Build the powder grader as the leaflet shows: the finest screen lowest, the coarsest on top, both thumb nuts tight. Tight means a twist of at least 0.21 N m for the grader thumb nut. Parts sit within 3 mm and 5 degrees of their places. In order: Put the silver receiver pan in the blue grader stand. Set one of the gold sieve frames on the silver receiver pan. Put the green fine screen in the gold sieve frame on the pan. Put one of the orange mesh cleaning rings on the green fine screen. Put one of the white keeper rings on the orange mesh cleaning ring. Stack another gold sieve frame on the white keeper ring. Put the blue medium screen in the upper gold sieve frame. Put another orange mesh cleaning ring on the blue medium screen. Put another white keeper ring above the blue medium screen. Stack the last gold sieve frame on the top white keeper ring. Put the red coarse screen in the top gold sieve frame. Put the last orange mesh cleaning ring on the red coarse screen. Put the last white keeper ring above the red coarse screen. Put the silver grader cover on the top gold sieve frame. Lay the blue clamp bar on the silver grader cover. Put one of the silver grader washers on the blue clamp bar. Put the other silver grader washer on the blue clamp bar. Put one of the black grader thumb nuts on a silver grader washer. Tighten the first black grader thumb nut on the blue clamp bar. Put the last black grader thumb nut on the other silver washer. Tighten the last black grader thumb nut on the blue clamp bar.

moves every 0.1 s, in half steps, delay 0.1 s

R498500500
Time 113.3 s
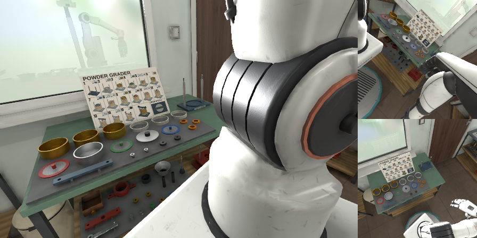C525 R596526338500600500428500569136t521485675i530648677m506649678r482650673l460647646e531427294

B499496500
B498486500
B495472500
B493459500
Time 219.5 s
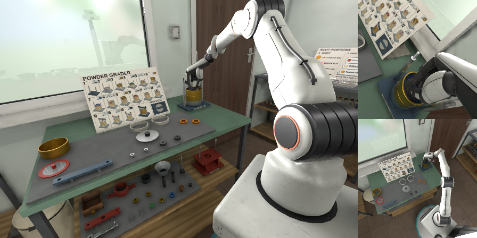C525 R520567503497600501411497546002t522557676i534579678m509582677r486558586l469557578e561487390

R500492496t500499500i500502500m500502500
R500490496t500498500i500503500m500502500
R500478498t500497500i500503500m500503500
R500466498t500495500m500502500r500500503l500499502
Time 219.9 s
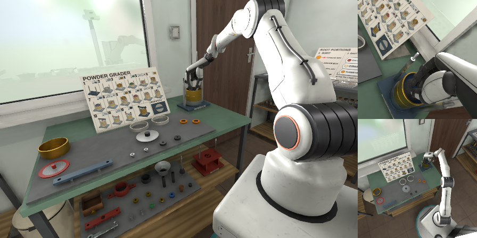C525 R520566503497600501411497546005t522555677i534581678m509583677r486558586l469557578e561487390

R500460498m500500501l501498504
R500464498500500498500t500497500m500498501r500500503l501499505
R500478498m500498500r500500503l501499503
Rt500499500r500500503l500500503
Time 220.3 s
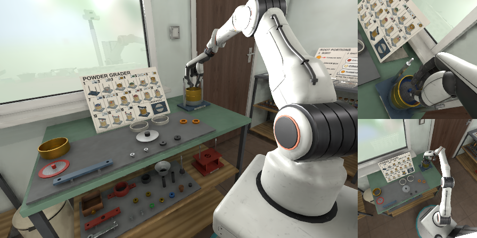C525 R520558503498600502411497546012t521551677i534583678m509584678r486558589l470556581e561486389

Rr500500503
hold
Rr500499502
hold
R500496496
hold
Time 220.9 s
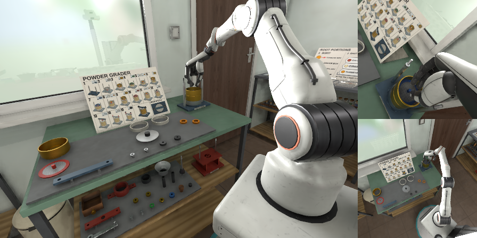C525 R520558503498600502411498546012t521550677i534583678m509583678r486557594l470556584e561486389

R498496496
hold
hold
hold
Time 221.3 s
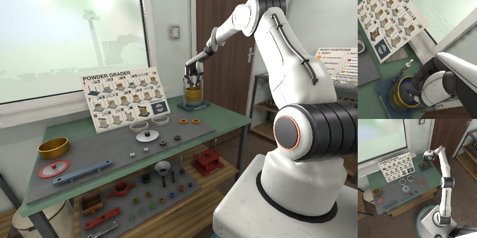C525 R520558503498600502411498546012t521550677i534583678m509583678r486557594l470556584e561486389

Rt500498501i500503501
Rt499485503i499519504m499491492
Rt499463504i495540504m498476465
Rt500446499i491552498m499479444
Rt502456496i493543494m501493445
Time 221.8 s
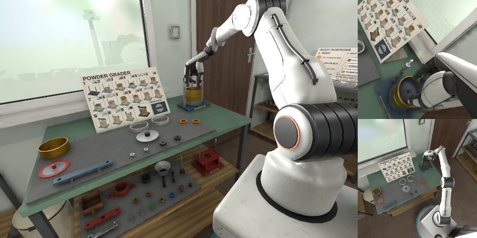C525 R520558503498600502411498546045t520523681i531615683m507563652r486557594l470556584e561486389

Rt501472495i493524494m502501469
hold
Rm500501495
Rm500501497
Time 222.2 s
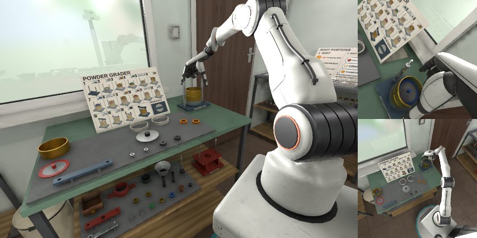C525 R520558503498600502411498546098t521485676i522649676m509561608r486557594l470556584e561486389

R502498494t500507501i499495502
R507498489t500513501i499489502
R512498481t500515501i500490501
R516496473t500512500i500489500
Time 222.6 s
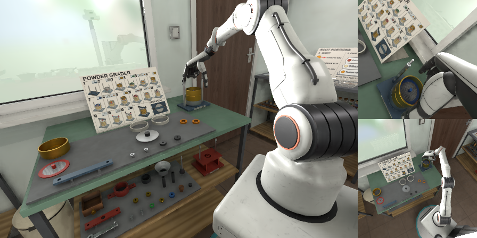C525 R521558501498600502411498546083t521496677i521640678m509562606r486557594l470556584e561485388

R521498466t500512500i500489500
R526498458t500513500i500488500
R528498450t500513500i500488500
R527498446t500510499i500488500
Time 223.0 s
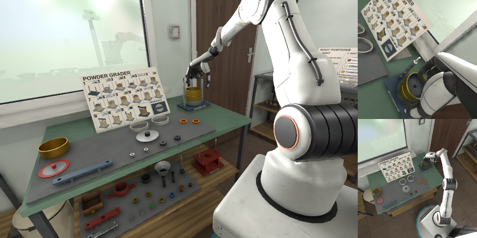C525 R526558494498600502411497546060t521512677i521625678m509562606r486557594l470556584e563479382

R523502444t500509495i500488495
R519506441t500509489i500488488
R513508441498502500500t501509484i502488481
R505512440t500504491i500496491
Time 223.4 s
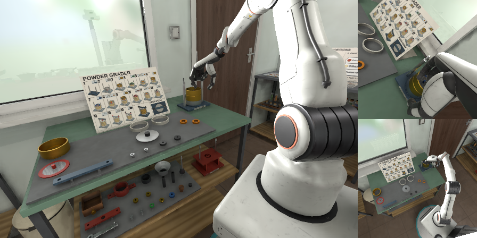C525 R530559482498600503412497547037t522526668i522607669m509562606r486557594l470556584e565471372

R497516440498504498500t501504490i501497491
R491518441498504498500t501505495i501496496
R483520444498504498500t501502494i501498496
R476522448500504498500t501500498
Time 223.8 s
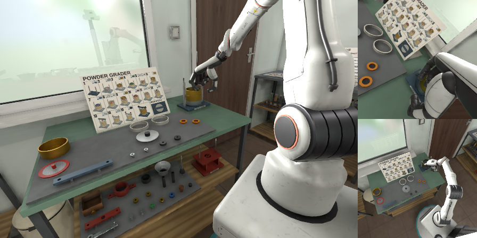C525 R529563469498600502413498549027t523533656i523600657m509562606r486557594l470556584e565465361

R472524452500504498500
R469524457500504500500
R465526459500504500500
R461526461500506500500
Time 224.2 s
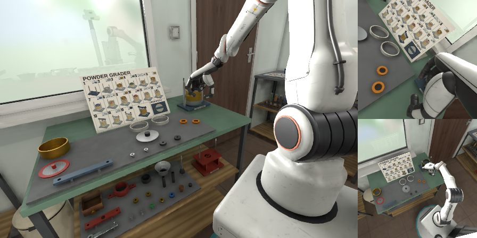C525 R523569460499600503415498552028t524532655i523601656m509562606r486557594l470556584e564462354

R461528463500506498500
R461526463500504498500
R459526463500504500500
R461526465500506500500
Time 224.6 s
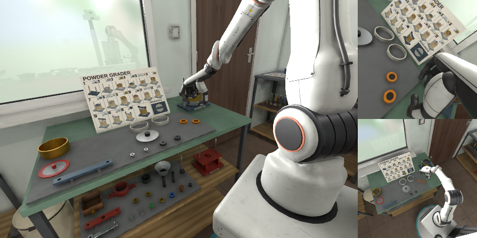C525 R514576451501600502417499556028t524532655i523601656m509562606r486557594l470556584e561461349

R461526465500506500500
R461526463500504500500
R463528465500504500500
R468530469500504500500
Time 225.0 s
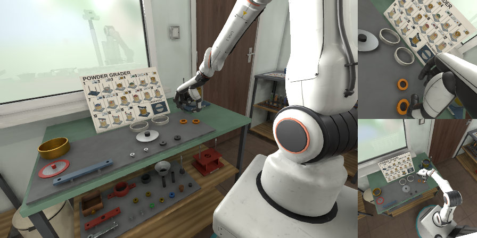C525 R505582444501600502419500559028t524532655i523601656m509562606r486557594l470556584e559460347

R474530474
R482528480502502500500
R489524487
R495516494
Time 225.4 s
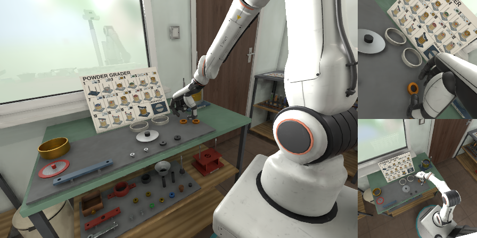C525 R500589439502600502421500561028t524532655i523601656m509562606r486557594l470556584e557460347

R498508498
hold
R500500498
R500498498
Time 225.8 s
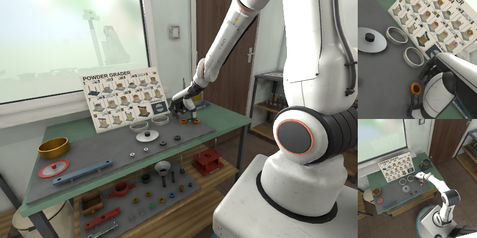C525 R499591439502600503421500561028t524532655i523601656m509562606r486557594l470556584e556461348

hold
R500500500
R500506500
R500508500
R500510498
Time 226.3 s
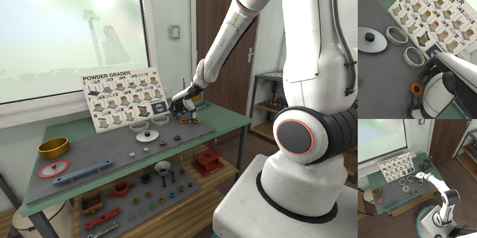C525 R499592439501600503421500561028t524532655i523601656m509562606r486557594l470556584e556461349

R500508498
R500508498
R500506500500500500500
R500506500
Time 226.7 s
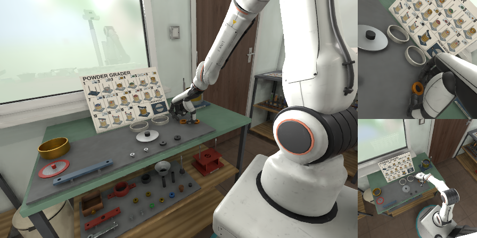C525 R499594439502600503421500561028t524532655i523601656m509562606r486557594l470556584e556461350

hold
R502502498
R502502498
R502504498
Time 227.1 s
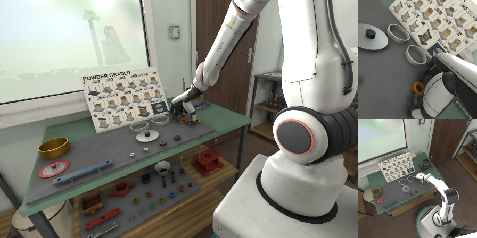C525 R499595439502600502421500561028t524532655i523601656m509562606r486557594l470556584e555462351

R500504500
R500498498
hold
hold
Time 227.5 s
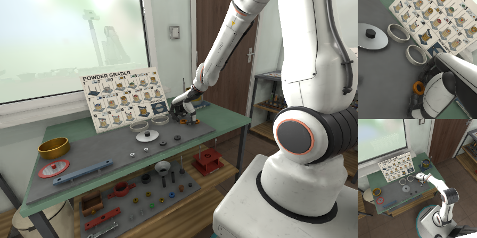C525 R499595439501600503421500561028t524532655i523601656m509562606r486557594l470556584e555462351

hold
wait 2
R502492500
R502488500t500502500i500497500
R500490500t500504500i500495500
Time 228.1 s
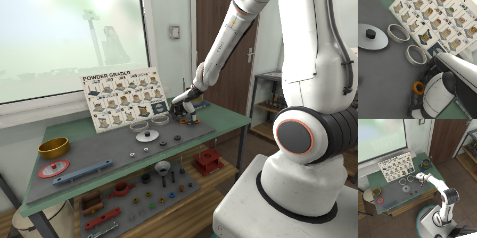C525 R499594439502600502421500561028t524532655i523601656m509562606r486557594l470556584e555462351

Rt500504500
Rt500506500i500495500
Ri500495500
Rt500504500i500495500
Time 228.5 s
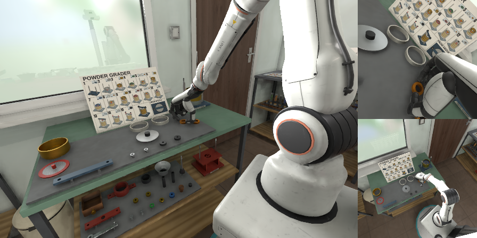C525 R499593439502600502421500561019t524538655i524595656m509562606r486557594l470556584e556461350

R502498498i501495500
Rt501502500i501495500
Rt500498500i500499500
Rt500501499i500498499m500500499r499500499
Rt500504498i500497498m500500496r500500496l501501496
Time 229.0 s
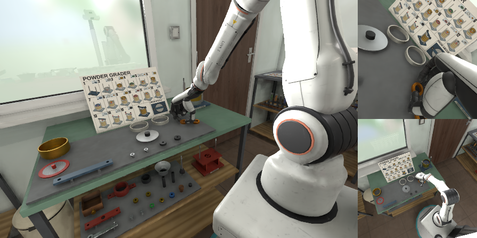C525 R499593439502600502421500561015t524539655i525590657m509562605r486557594l470556584e556461350

Rt501506498i501494498m500499495
R500498500m500500495r500500496l501501496
R500494500m500500495r500500496l501501497
R500488500t500506498m500500496r500500496l501501497
